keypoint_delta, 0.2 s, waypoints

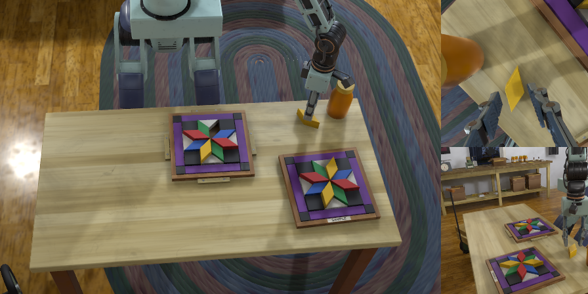R 324 1268 1055, 0 100 0, -33 0 -95, 45. Base. Camera 1334, 4 81 58, 100 -4 0

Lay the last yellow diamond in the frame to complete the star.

R500501500501500500500500500 B500500500
